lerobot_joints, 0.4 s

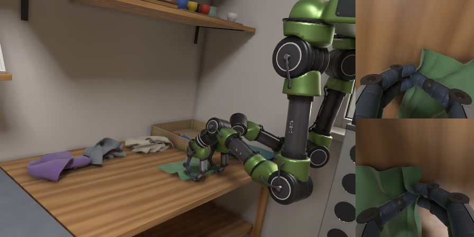R joints -44 -1 111 -27 -81 -138, 415 32 14, 0 0 -100, -100 2 0, 0, tips 0 -6 141, 12 6 143, -12 9 144. L joints -12 -15 124 -14 -72 -160, 422 177 14, 1 1 -100, 99 15 1, 0, tips 0 5 141, 12 -6 144, -12 -7 144. Torso joints 588. Base. Camera -283 1156 533, 63 -74 -23, -74 -66 13
{"right_j1.pos": -43.7, "right_j2.pos": -0.8, "right_j3.pos": 111.1, "right_j4.pos": -27.3, "right_j5.pos": -80.7, "right_j6.pos": -137.9, "right_grip.pos": 0, "right_thumb_x.pos": 0.0, "right_thumb_y.pos": -6.1, "right_thumb_z.pos": 140.8, "right_index_x.pos": 11.5, "right_index_y.pos": 6.2, "right_index_z.pos": 143.3, "right_middle_x.pos": -11.5, "right_middle_y.pos": 8.8, "right_middle_z.pos": 144.0, "left_j1.pos": -11.8, "left_j2.pos": -14.7, "left_j3.pos": 124.2, "left_j4.pos": -14.2, "left_j5.pos": -71.6, "left_j6.pos": -159.5, "left_grip.pos": 0, "left_thumb_x.pos": 0.0, "left_thumb_y.pos": 4.5, "left_thumb_z.pos": 140.6, "left_index_x.pos": 11.5, "left_index_y.pos": -6.5, "left_index_z.pos": 143.8, "left_middle_x.pos": -11.5, "left_middle_y.pos": -7.0, "left_middle_z.pos": 143.7, "t1.pos": 587.9, "forward.pos": 0.0, "left.pos": 0.0, "turn_left.pos": 0.0}

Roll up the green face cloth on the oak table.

{"right_j1.pos": -40.6, "right_j2.pos": 3.0, "right_j3.pos": 109.5, "right_j4.pos": -22.1, "right_j5.pos": -85.9, "right_j6.pos": -142.0, "right_grip.pos": 0, "right_thumb_x.pos": 0.0, "right_thumb_y.pos": 8.6, "right_thumb_z.pos": 133.0, "right_index_x.pos": 11.5, "right_index_y.pos": -5.1, "right_index_z.pos": 138.1, "right_middle_x.pos": -11.5, "right_middle_y.pos": -5.9, "right_middle_z.pos": 137.9, "left_j1.pos": -10.3, "left_j2.pos": -9.1, "left_j3.pos": 122.2, "left_j4.pos": -12.1, "left_j5.pos": -81.1, "left_j6.pos": -161.7, "left_grip.pos": 0, "left_thumb_x.pos": 0.0, "left_thumb_y.pos": -10.5, "left_thumb_z.pos": 132.6, "left_index_x.pos": 11.5, "left_index_y.pos": 7.5, "left_index_z.pos": 137.7, "left_middle_x.pos": -11.5, "left_middle_y.pos": 7.0, "left_middle_z.pos": 137.6, "t1.pos": 587.4, "forward.pos": 0.0, "left.pos": -0.1, "turn_left.pos": 0.0}
